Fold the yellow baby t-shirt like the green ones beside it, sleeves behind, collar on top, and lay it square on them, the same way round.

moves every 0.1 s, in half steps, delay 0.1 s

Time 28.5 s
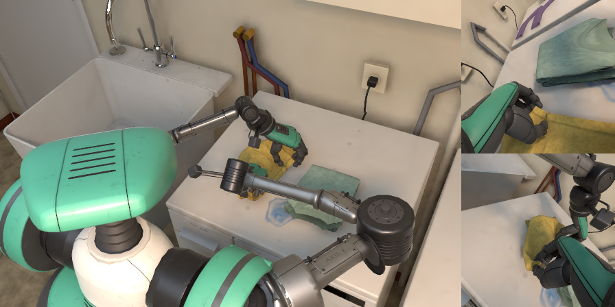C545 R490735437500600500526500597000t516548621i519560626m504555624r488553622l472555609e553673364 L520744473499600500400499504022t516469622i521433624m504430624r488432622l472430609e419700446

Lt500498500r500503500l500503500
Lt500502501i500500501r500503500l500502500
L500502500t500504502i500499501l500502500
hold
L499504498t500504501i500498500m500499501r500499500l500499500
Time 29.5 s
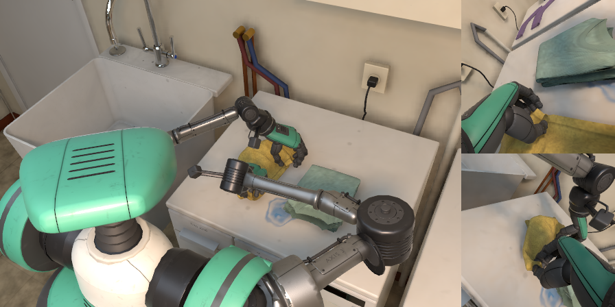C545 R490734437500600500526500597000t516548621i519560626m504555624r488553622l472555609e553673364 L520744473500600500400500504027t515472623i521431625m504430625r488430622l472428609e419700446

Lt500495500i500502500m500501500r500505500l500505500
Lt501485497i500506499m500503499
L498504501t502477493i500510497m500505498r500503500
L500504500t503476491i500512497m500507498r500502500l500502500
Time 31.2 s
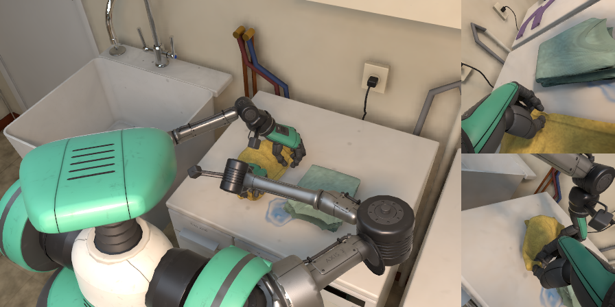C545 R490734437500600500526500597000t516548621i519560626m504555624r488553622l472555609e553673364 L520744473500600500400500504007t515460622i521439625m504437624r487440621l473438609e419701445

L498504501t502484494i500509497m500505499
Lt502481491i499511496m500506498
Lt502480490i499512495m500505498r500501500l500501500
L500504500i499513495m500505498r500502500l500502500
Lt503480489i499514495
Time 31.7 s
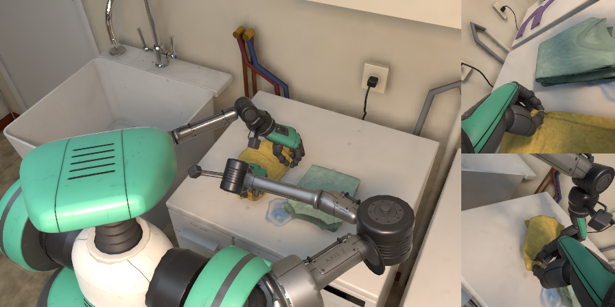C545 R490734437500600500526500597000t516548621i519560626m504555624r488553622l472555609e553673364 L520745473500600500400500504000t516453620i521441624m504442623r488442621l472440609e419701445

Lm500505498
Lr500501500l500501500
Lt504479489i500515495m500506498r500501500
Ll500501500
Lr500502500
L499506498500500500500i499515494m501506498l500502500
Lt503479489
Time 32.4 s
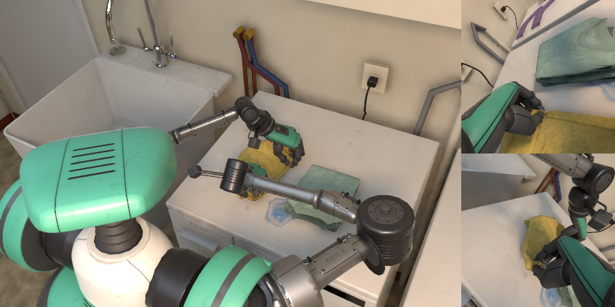C545 R490735437500600500526500597000t516548621i519560626m504555624r488553622l472555609e553673364 L520744473500600500400500504000t515453621i522442624m504443624r488444621l472442609e419701445

hold
Lm500507497
Lt503478488i499516494
Lr500501500
hold
Ll501501500
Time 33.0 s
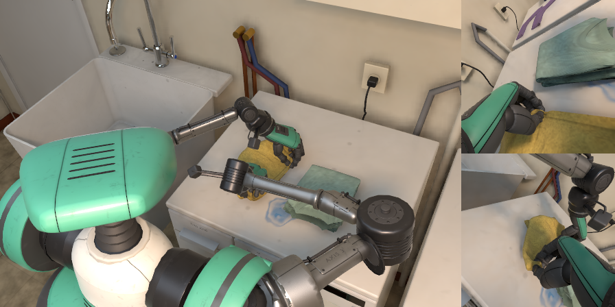C545 R490734437500600500526500597000t516548621i519560626m504555624r488553622l472555609e553673364 L520744473501600500400501504000t515452621i523443624m503443624r488445621l472444609e419701445

R500498500 L497498499i497515494
R500496500 L496484500
R497492499 L494470502r500501500
R497486497 L493462503
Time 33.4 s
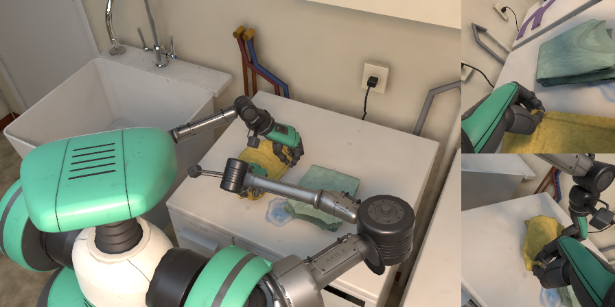C545 R490734437500600500526500597000t516548621i519560626m504555624r488553622l472555609e553673364 L520742473500600500400500504000t515452620i521444625m503443624r488446621l473445609e418700446

R497482497 L491460504
R497482499 L488458503
R497480499500498500500 L489456504499498498500
R495474498504496499500 L485454506499496496500
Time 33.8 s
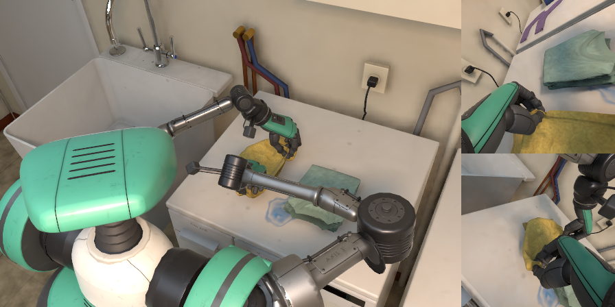C545 R489730437500600500526500597000t516548621i519560626m504555624r488553622l472555609e553671364 L517733474501600500400501503000t515452620i521444625m503443624r488447621l473445609e416697448

R493466498506496498500 L480450508500496496500m501508497
R491458499506494500500 L476446509500496496500
R489452500506494500500 L475444512500494494500
R487446501506494500500 L474442515500494494500t504478488
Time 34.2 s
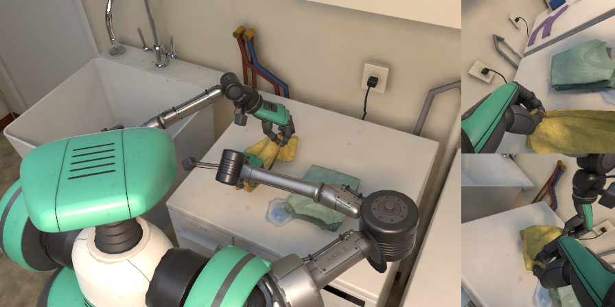C545 R488723437501600504522496597000t516548621i519560626m504555624r488553622l472555609e553669363 L514723475504600500400504500000t515452621i521444625m503443624r488447621l473445609e412696450

R487442501506494498500 L471442514500496494500
R487438501506494498500 L469440514500496494500e471478514
R489438500506496500500 L469440514500494496500i499516493l500501500
R489438500506496500500 L471438514500494496500
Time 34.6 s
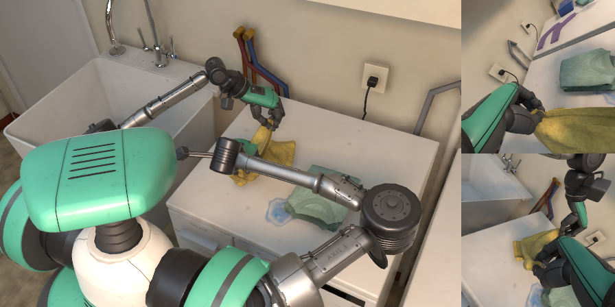C545 R485710437501600508518491598000t516548621i519560626m504555624r488553622l472555609e553663363 L508711478509600501400509496000t515452621i521443625m503443624r488447621l473445609e406692452

R491438499506494498500 L474442510498496494500i498516493
R493440498506494498500 L476442509498494494500r500501500
R497444499506494500500 L480444508500494494500
R499448498508494499500 L481446505502494493500
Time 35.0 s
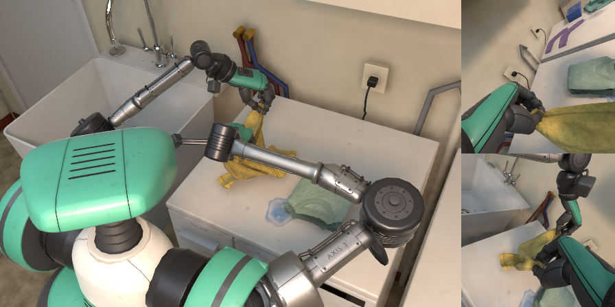C545 R484697437502599513514487598000t516548621i519560626m504555624r488553622l472555609e553658362 L502698481513599501401513492000t515451620i522444625m503443625r488447621l473446609e401689454

R501448497508494499500 L483448505502494493500
R500448496509496501500 L484448504502494493500
R500450496509496501500 L484448504502494493500
R500450496508494499500 L484448502502494493500
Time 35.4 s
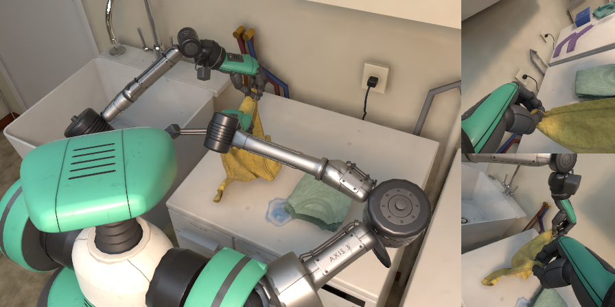C545 R484686437501598520511480597000t516548621i519560626m504555624r488553622l472555609e553655359 L499687482518598503403519487000t515451620i522444625m503443625r488448621l473446609e398686455

R502450495508494499500 L484450502501492491500
R502448495508494499500 L486450501501492491500
R502450493508494499500e502482482 L486450501502494493500
R503450492506496500500 L488450503502494493500
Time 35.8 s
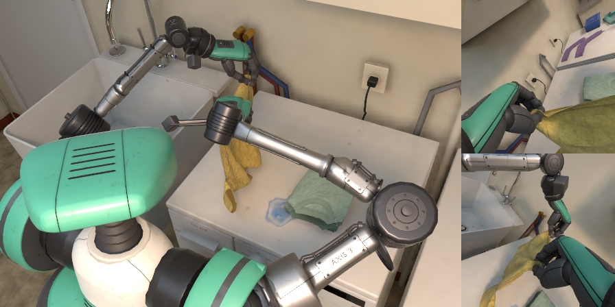C545 R484674436501597526506474596000t516548621i519561626m504555624r488553622l472555609e554651355 L495675483525597505405525482000t515451620i522444625m503443625r488448621l473446609e396682455

R505450492508496499500 L489450500501494491500
R506452493508494499500 L489452500501494491500
R505452492508494499500 L489452500502494493500
R507450491509494501500 L490454497502492493500e490478502
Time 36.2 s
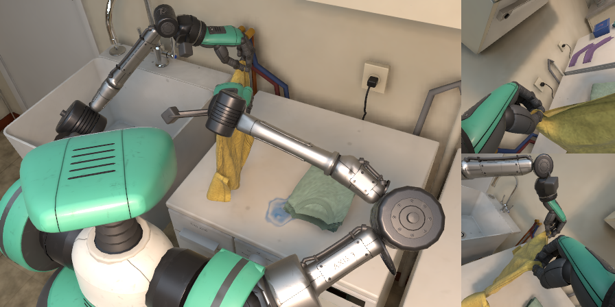C545 R485665435501595531502469595000t516548621i519561626m504555624r488553622l472555609e555649352 L494665483530595507407530479000t515451620i522444625m503443625r488448621l473446609e395680456

R505460492 L492464497502494493500
hold
R500496500 L500496500
hold
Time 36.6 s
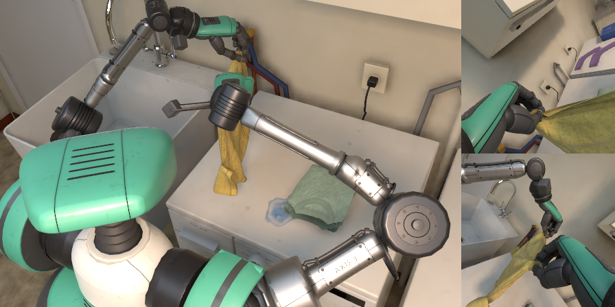C545 R486659434500594534501466594000t516548621i519561626m504555624r488553622l472555609e555648350 L492659483533594509409534476000t515451620i522444625m503443625r488448621l473446609e393677456

hold
hold
hold
L499498498
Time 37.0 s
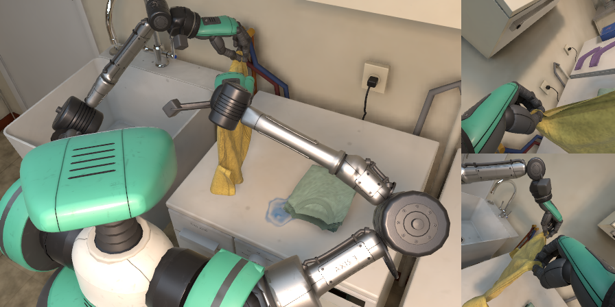C545 R486659434500594534501466594000t516548621i519561626m504555624r488553622l472555609e555648350 L493659483533594509409534476000t515451620i522444625m503443625r488448621l473446609e393677456

hold
hold
hold
hold
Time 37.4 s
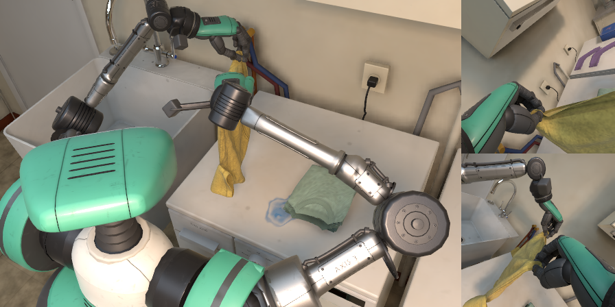C545 R486659434500594534501466594000t516548621i519561626m504555624r488553622l472555609e555648350 L493659483533594509409534476000t515451620i522444625m503443625r488448621l473446609e393676456

hold
hold
hold
hold
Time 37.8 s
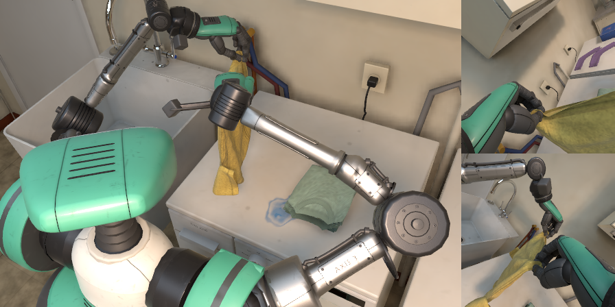C545 R486659434500594534501466594000t516548621i519561626m504555624r488553622l472555609e555648350 L493659483533594509409534476000t515451620i522444625m503443625r488448621l473446609e393676456

hold
hold
hold
hold
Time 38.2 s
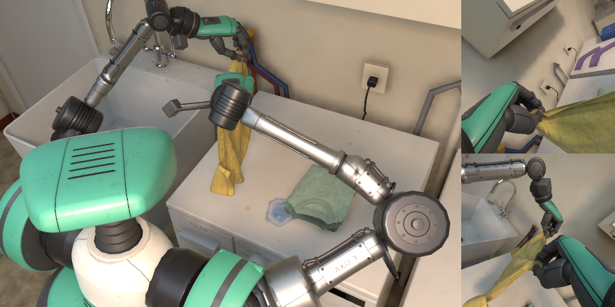C545 R486659434500594534501466594000t516548621i519561626m504555624r488553622l472555609e555648350 L493659483533594509409534476000t515451620i522444625m503443625r488448621l473446609e393676456

hold
hold
hold
hold
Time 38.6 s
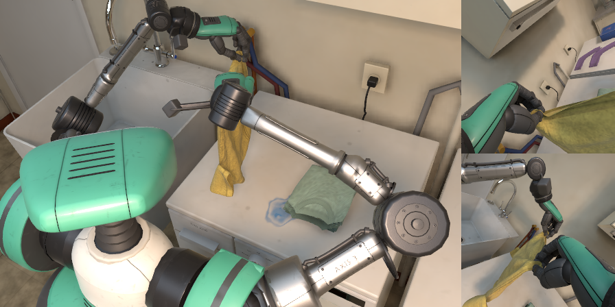C545 R486659434500594534501466594000t516548621i519561626m504555624r488553622l472555609e555648350 L493659483533594509409534476000t515451620i522444625m503443625r488448621l473446609e393676456

hold
hold
hold
hold
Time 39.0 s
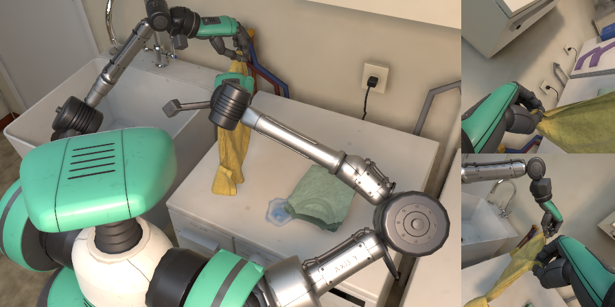C545 R486659434500594534501466594000t516548621i519561626m504555624r488553622l472555609e555648350 L493659483533594509409534476000t515451620i522444625m503443625r488448621l473446609e393676456

hold
hold
hold
hold
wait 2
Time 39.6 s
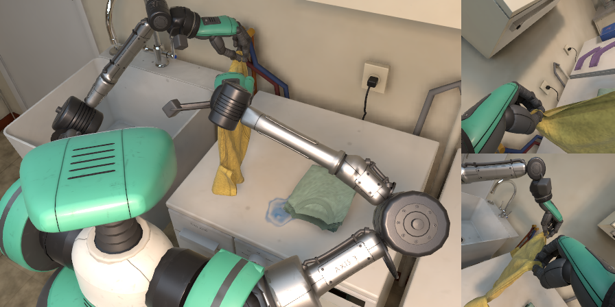C545 R486659434500594534501466594000t516548621i519561626m504555624r488553622l472555609e555648350 L493659483533594509409534476000t515451620i522444625m503443625r488448621l473446609e393676456

hold
hold
hold
hold
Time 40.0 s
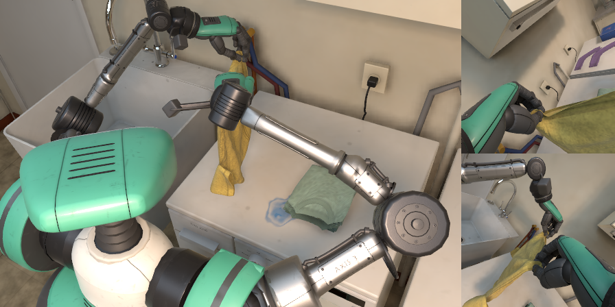C545 R486659434500594534501466594000t516548621i519561626m504555624r488553622l472555609e555648350 L493659483533594509409534476000t515451620i522444625m503443625r488448621l473446609e393676456

hold
R510498509501498497500 L493498509500494500500
R522498517502498495500 L488498520502486499500
R527500524504498494500 L486498525503484501500
R527498526504498494500 L486498525503484501500
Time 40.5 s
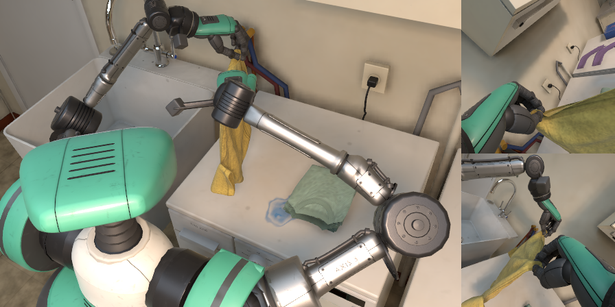C545 R489659437502594535499465594000t516548621i519561626m504555624r488553622l472555609e556649349 L491659485532594512411534471000t515451620i522444625m503443625r488448621l473446609e392676456

R527498526 L486498525504484499500
R530500527502500495500 L488498524504484499500
R529500530504500494500 L490498523503484501500
R529498530504498494500 L492498524503484501500
